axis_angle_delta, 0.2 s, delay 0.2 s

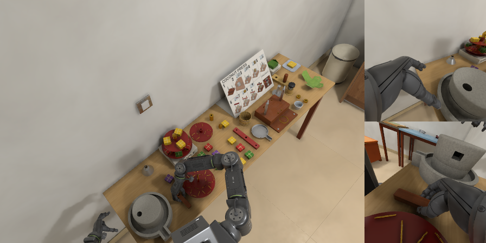R 421 -145 795, -42 2 -91, 4 100 0, 19, tips 12 22 105, 20 53 106, 5 55 105, -8 34 51, -18 33 46. L 507 211 985, -5 -61 -79, -99 10 -2, 81, tips 13 10 103, 20 -88 105, 6 -89 105, -9 -34 55, -19 -33 49. Base. Camera -59 49 2257, 49 -31 -81, -65 -75 -11

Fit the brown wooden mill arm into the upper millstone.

right position: 0.1 0.0 0.7; gripper: 0.4; thumb: 0.2 1.7 -0.5; index: -0.2 -1.0 -0.3; middle: 0.0 -0.7 -0.3; ring: 0.0 0.0 -0.2; little: 0.0 0.0 -0.2
left position: 0.0 0.0 0.0; rotation: 1.00 -0.02 0.05 0.1; thumb: 0.0 -0.1 0.0; index: 0.1 -0.2 -0.1; middle: 0.0 0.0 0.0; little: 0.1 0.0 -0.1
